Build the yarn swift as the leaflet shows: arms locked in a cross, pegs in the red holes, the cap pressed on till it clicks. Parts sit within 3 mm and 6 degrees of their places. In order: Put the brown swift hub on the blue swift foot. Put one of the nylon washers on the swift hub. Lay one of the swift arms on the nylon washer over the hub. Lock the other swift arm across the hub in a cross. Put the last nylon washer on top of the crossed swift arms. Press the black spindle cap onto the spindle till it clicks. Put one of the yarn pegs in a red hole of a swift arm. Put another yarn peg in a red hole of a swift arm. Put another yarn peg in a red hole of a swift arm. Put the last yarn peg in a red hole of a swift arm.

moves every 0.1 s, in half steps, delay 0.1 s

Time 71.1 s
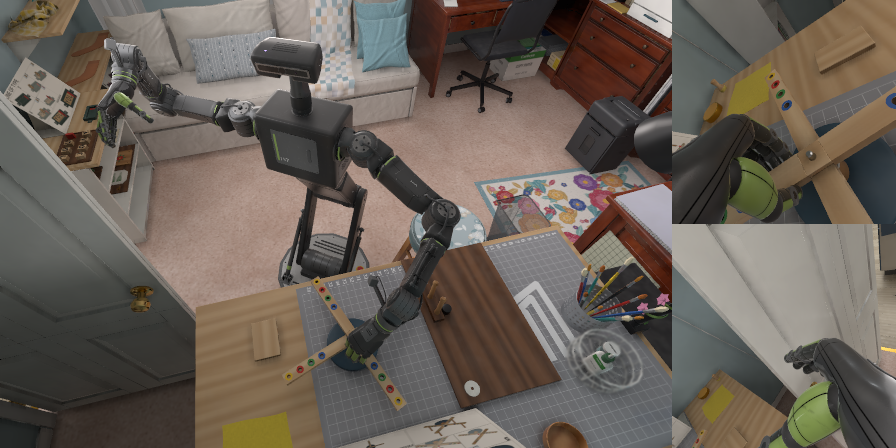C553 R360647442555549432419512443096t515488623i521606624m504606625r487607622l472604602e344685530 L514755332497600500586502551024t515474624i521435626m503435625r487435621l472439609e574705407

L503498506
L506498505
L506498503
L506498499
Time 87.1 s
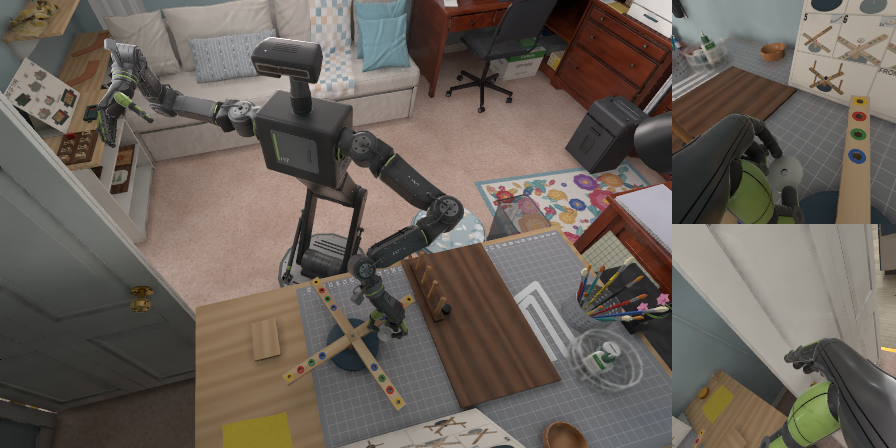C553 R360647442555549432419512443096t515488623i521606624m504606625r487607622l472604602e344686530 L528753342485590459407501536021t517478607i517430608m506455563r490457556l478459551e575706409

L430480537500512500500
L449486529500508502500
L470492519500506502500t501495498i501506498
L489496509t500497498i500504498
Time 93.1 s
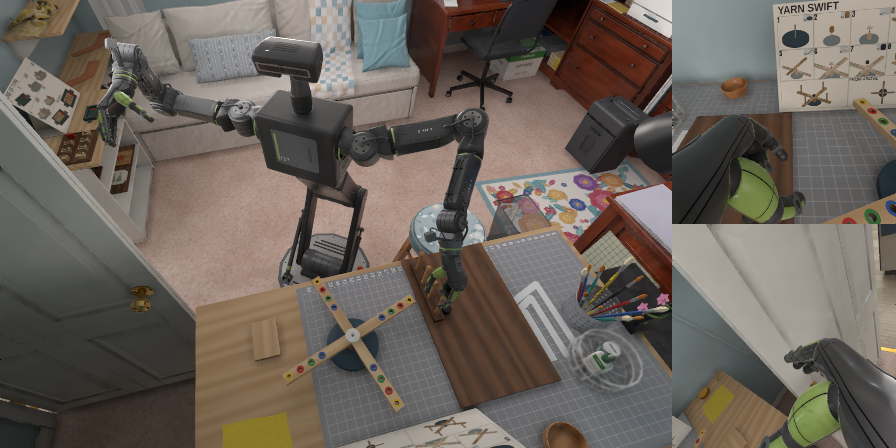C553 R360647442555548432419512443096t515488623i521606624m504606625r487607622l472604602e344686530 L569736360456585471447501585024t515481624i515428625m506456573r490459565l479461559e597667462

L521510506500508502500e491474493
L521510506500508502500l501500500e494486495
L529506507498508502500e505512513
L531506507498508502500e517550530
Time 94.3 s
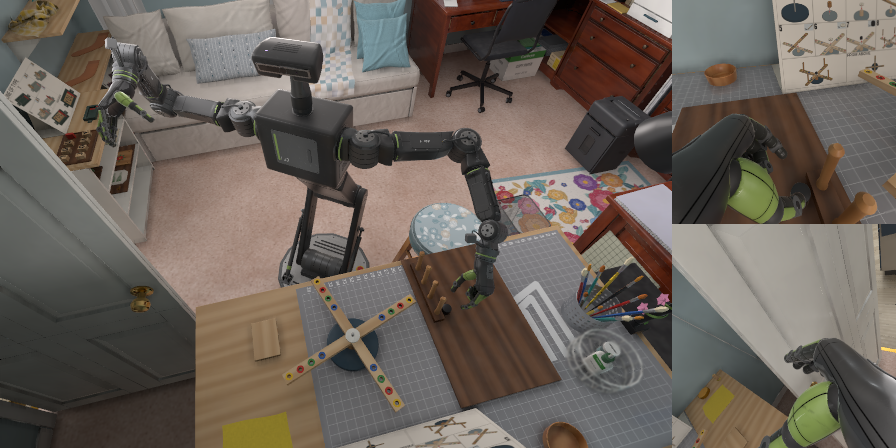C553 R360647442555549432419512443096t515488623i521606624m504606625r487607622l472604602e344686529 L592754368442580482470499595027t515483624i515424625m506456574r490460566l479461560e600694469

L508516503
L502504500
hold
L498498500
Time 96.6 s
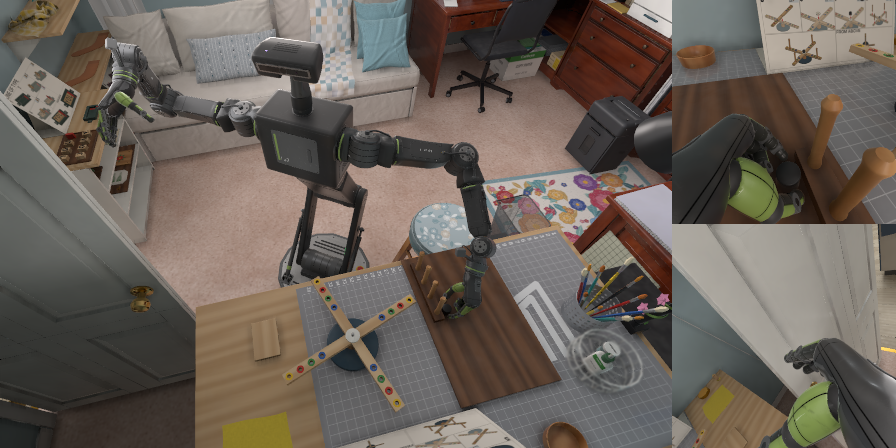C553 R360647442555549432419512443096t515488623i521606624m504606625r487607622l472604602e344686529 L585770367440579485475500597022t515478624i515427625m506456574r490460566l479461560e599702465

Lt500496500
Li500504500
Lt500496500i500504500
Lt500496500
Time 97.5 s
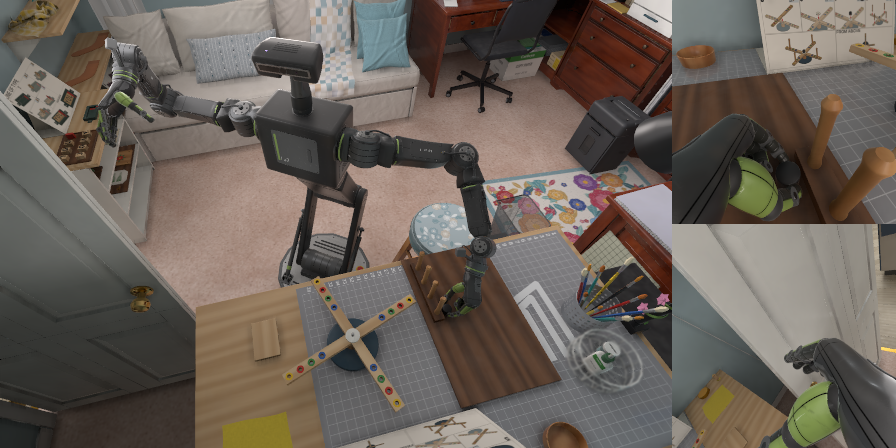C553 R360647442555549432419512443096t515488623i521606624m504606625r487607622l472604602e344686529 L585770367440579485475500597013t515472624i515433625m506456573r490460564l479461558e599702465

Lt501485496i502515496m500500497r500500497l501499497
Lm500500497
Lm500500497r500500497l500500498
Li502515496m500500497r500500497l500500498
L498496500t502484496m500500497l500500498
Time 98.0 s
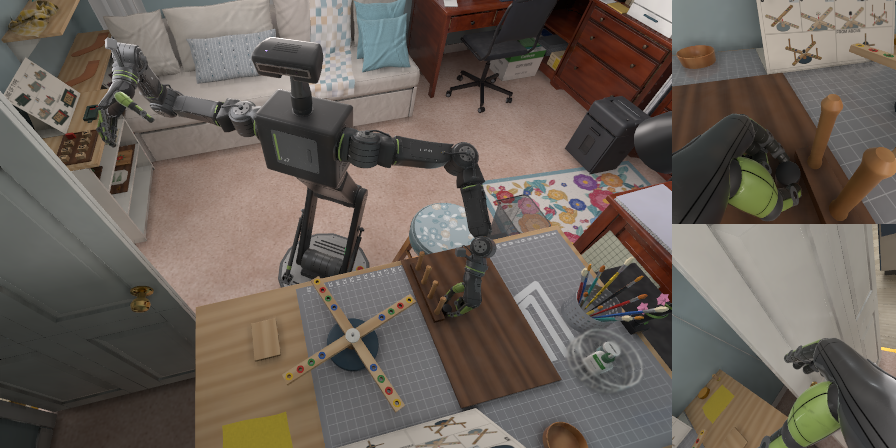C553 R360647442555549432419512443096t515488623i521606624m504606625r487607622l472604602e344686529 L585770367440579485475500597012t515472624i516433625m506456568r490460561l479460555e599702465

L498480500m500500497r500499497l500499498
L500464498m500500497l500499498
L501454492
L502446482500498500500
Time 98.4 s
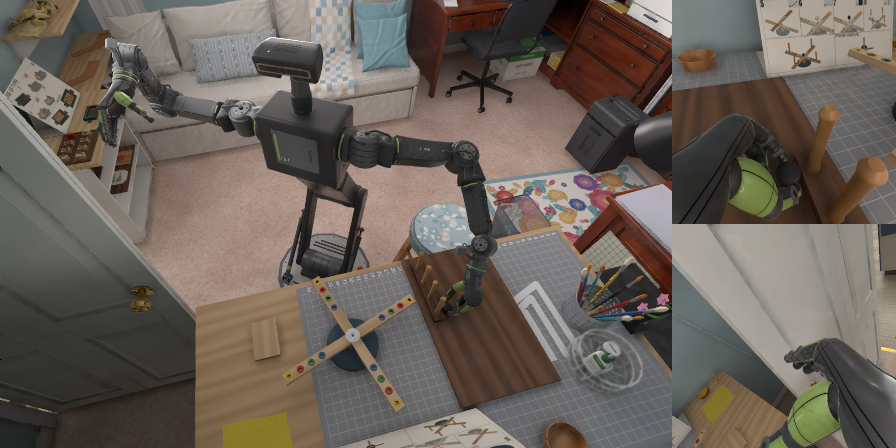C553 R361647442555549432419512443096t515488623i521606624m504606625r487607622l472604602e344686529 L586765366441579485475500597012t516472624i516433625m506456564r490459557l478459552e600699465

L505432466i501516495m500499499r500499499l500499499
L507422454502496502500
L492420445502496502500
L468426440500494500500t501485495r499499500
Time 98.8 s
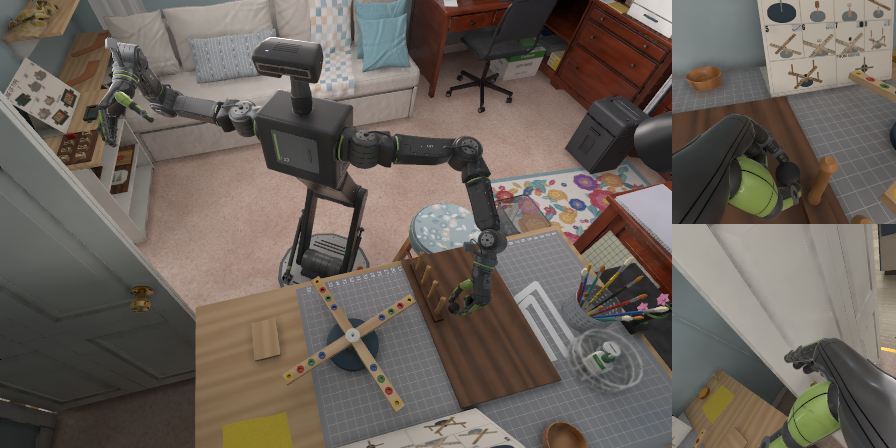C553 R361647442555549432419512443096t515488623i521606624m504606625r487607622l472604602e344686530 L587752360441579484474500596013t516472624i515433625m506455563r490458556l478458551e600694462

L437444443500494500500
L415464451500494500500
L402480458500494500500
L397492463500494500500
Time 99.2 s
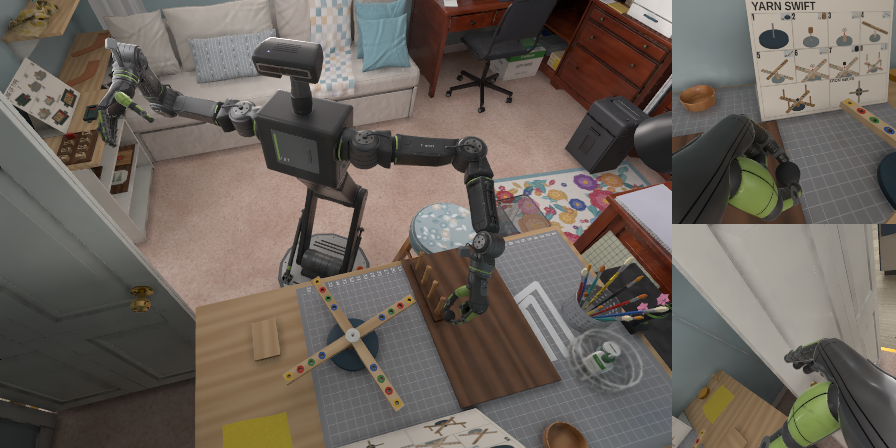C553 R361647442555549432419512443096t515488623i521606624m504606625r487607622l472604602e344686530 L576740348441579482470499595013t516472624i515433625m506455563r490458556l478458551e599687453

L395496465500494500500
L395498467500494502500
L397498467500494502500
L397498469500494500500
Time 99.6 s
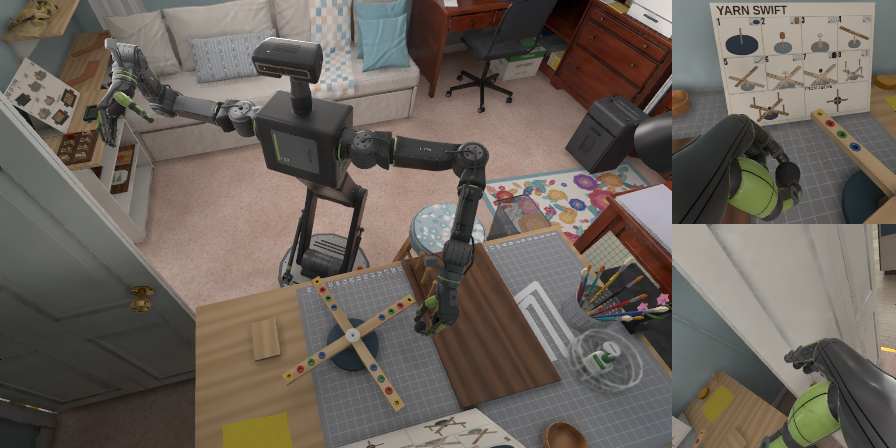C553 R360647442555549432419512443096t515488623i521606624m504606625r487607622l472604602e344686530 L554740340442579480466499594013t516472624i515433625m506455563r490457556l478458551e597685443

L396500477498492500500
L396504491498492500500
L408510517500494500500
L423516540500494502500
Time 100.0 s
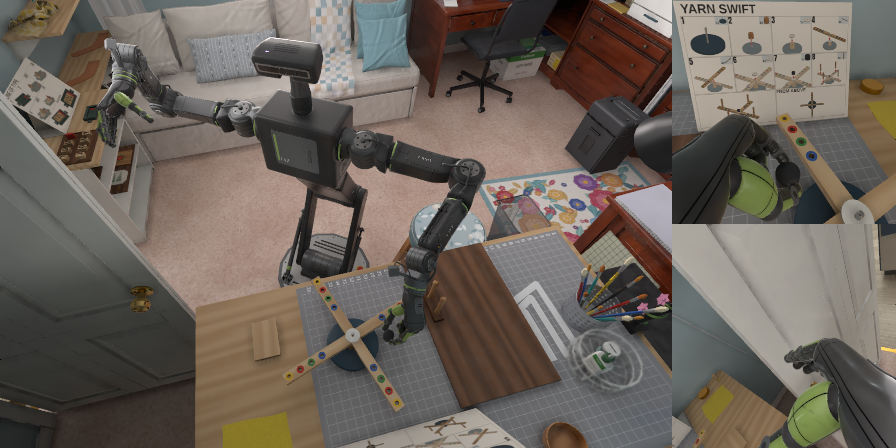C553 R360647442555549432419512443096t515488623i521606624m504606625r487607622l472604602e344686529 L531740335443579478462499592013t516472624i515433625m506455563r490457556l478458551e593690430

L453518547
L478514542t500485496
L494506523
L499500508
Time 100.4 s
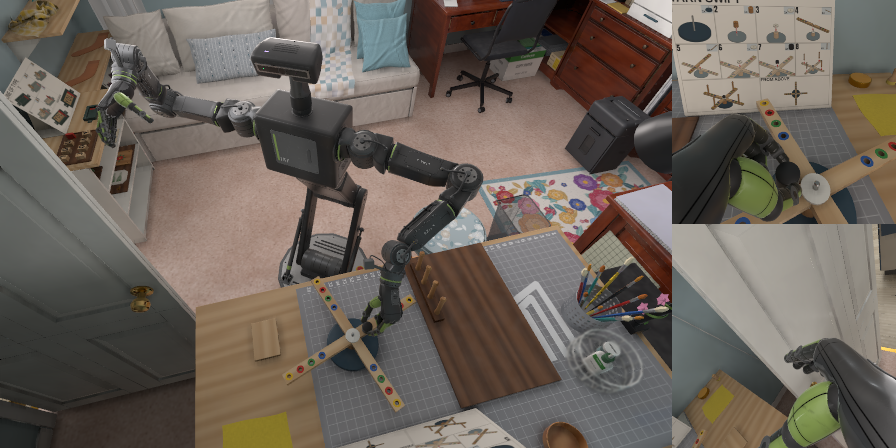C553 R360647442555549432419512443096t515488623i521606624m504606625r487607622l472604602e344686529 L520744344444579476459499591013t515472624i515433625m506455563r490457556l478458551e592691428

hold
hold
hold
hold
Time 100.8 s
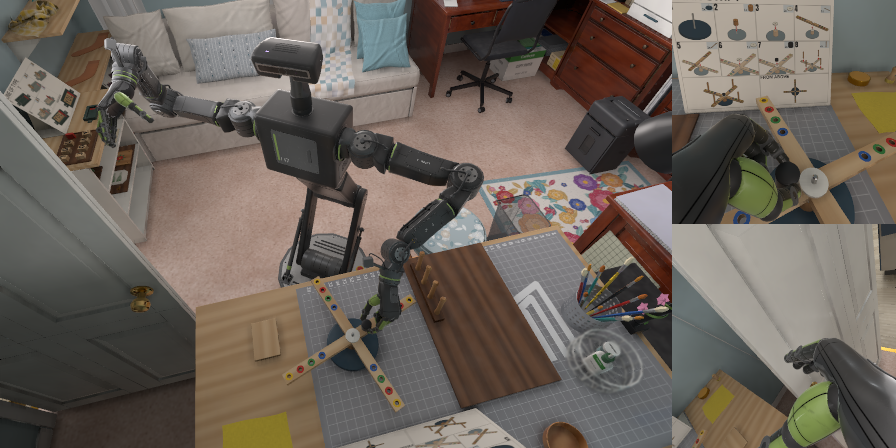C553 R360647442555549432419512443096t515488623i521606624m504606625r487607622l472604602e344686529 L520744344444579476459498591013t515472624i515434625m506455563r490457556l478458551e592691428

L502498504
hold
L502498502
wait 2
L483500494
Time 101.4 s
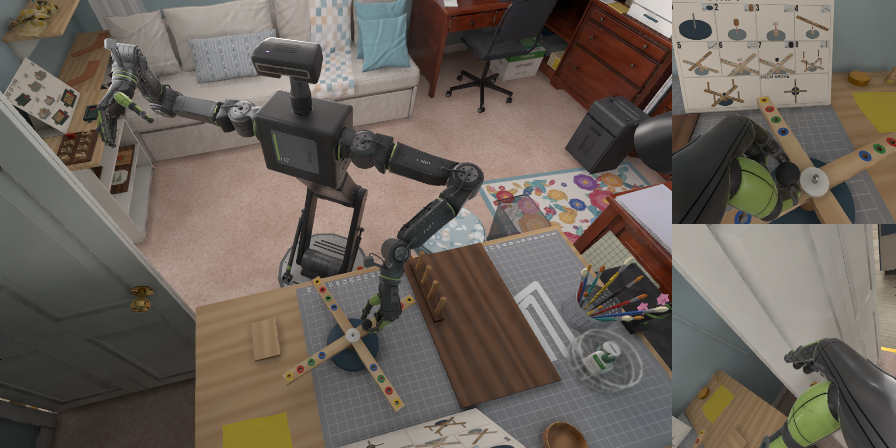C553 R360647442555549432419512443096t515488623i521606624m504606625r487607622l472604602e344686530 L520744344444579476459498591013t515472624i515434625m506455563r490457556l478458551e592690429

L465502488
L457504484
L459504484
L473506489
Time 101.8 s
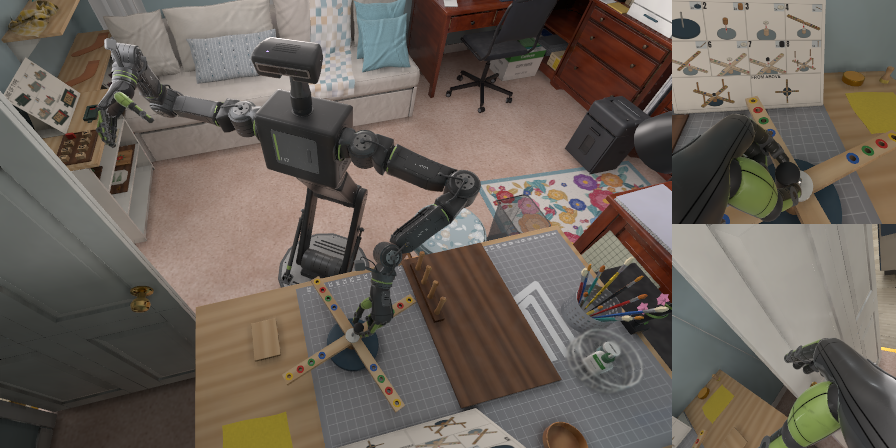C553 R360647442555549432419512443096t515488623i521606624m504606625r487607622l472604602e344686530 L512746341444579477460498591013t515472624i515434625m506455563r490457556l478458551e588694422

L486508495498498500500
L496510500e495500491
L500510500e497496494
L500510500
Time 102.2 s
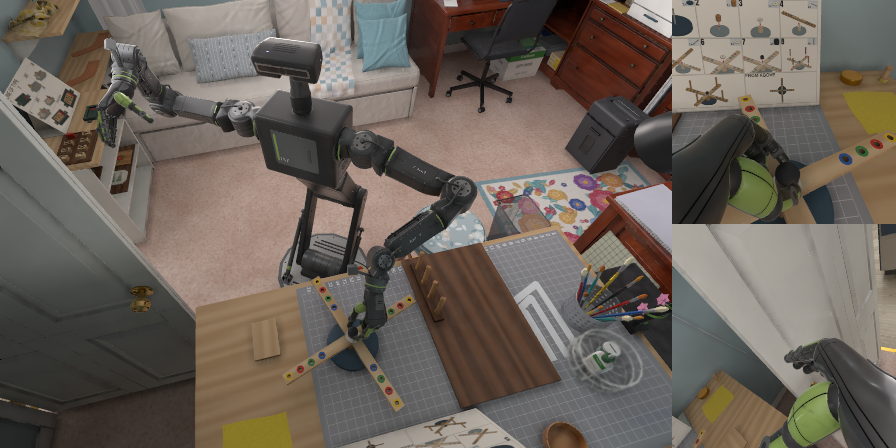C553 R360647442555549432419512443096t515488623i521606624m504606625r487607622l472604602e344686530 L510748340444579475459499591013t515472624i515434625m506455563r490457556l478458551e586694419

L502512502
L502510500
hold
hold
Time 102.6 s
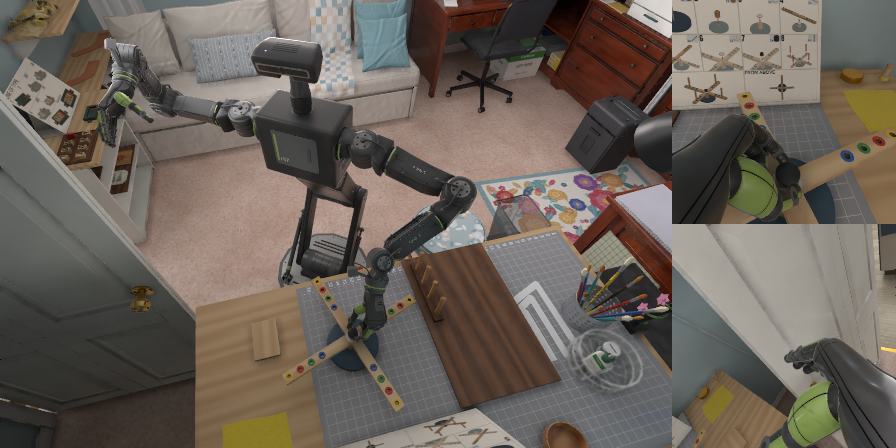C553 R360647442555549432419512443096t515488623i521606624m504606625r487607622l472604602e344686530 L510750340444579476459499591013t515473624i515434625m506455563r490457556l478458551e586695419

hold
L502502500497500506500t501475492i504523492l500500501
L502506500495500510500t502468488i505529488
L504508502495500508500t503468487i506530487
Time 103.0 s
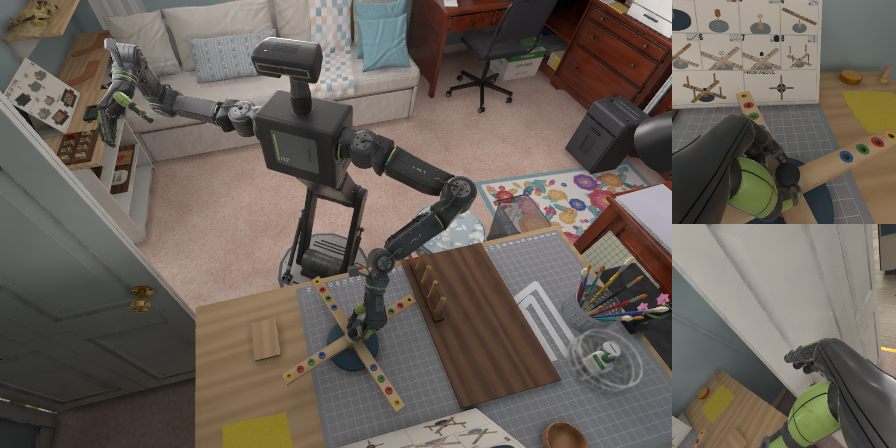C553 R360647442555549432419512443096t515488623i521606624m504606625r487607622l472604602e344686530 L510750340441577474459499591012t514472624i516435625m506455563r490457556l478458551e586695420

L504508500497500506500t504466486i504530487l501500500
L502508498
L502512500
L502514500
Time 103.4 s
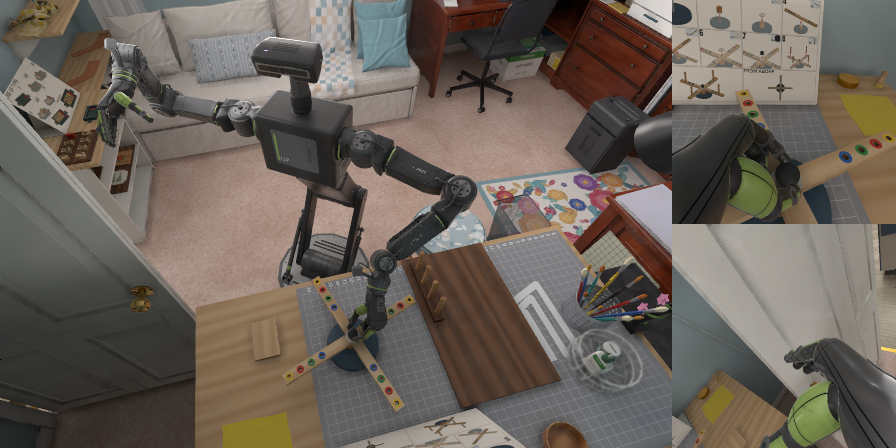C553 R360647442555549432419512443096t515488623i521606624m504606625r487607622l472604602e344686530 L510751340439575473459499591012t514472624i517435625m506455563r489457556l478458551e587695420

L500516500
L500516498
hold
L500514498500500498500
hold
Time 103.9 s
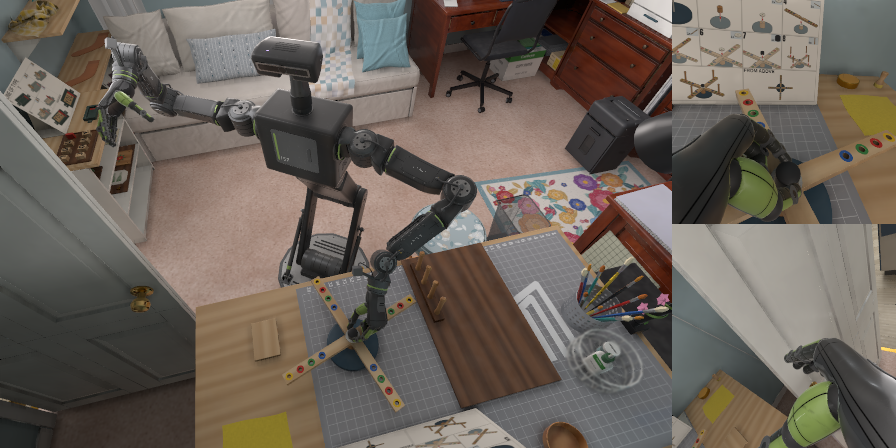C553 R360647443555548432419512443096t515488623i521606624m504606625r487607622l472604602e344686530 L510751340439574473459500591012t515472624i518435625m506455563r489457556l478458551e587695420

Lt504467487
hold
L500508498
L500502498
L500496498
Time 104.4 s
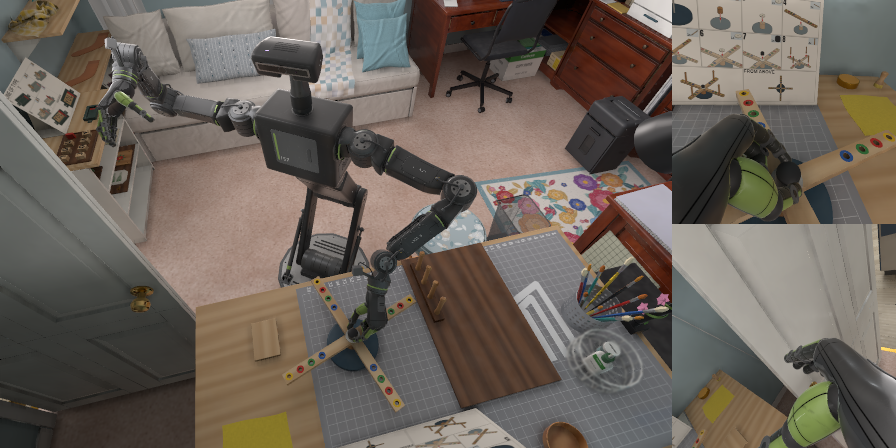C553 R360647443555548432419512443096t515488623i521606624m504606625r487607622l472604602e344686530 L510751340439574473459500591012t516472624i518435625m506455563r489457556l478458551e587695420

L500490498
L500490498
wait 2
Lt503483495i501516495
Lt501500500i500501500
Lt500502500i500498500
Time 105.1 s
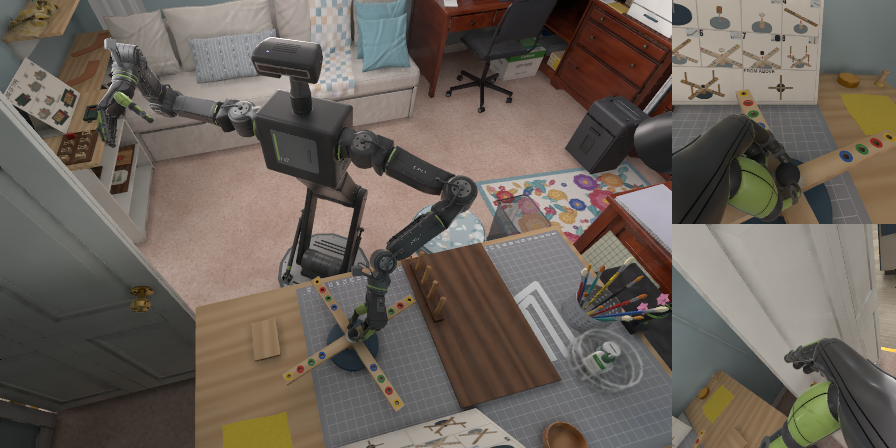C553 R360647442555549432419512443096t515488623i521606624m504606625r487607622l472604602e344686530 L510751340439575473459499591013t515472624i516434625m506455563r489457556l478458551e587695420

Lt500504500i501496500
Lt501510500i501489500m500501503r500501502l500501501
Lt501510500i499492500m500500506r500501504l501502505
Lt500506500i498495500m500500506l500501503
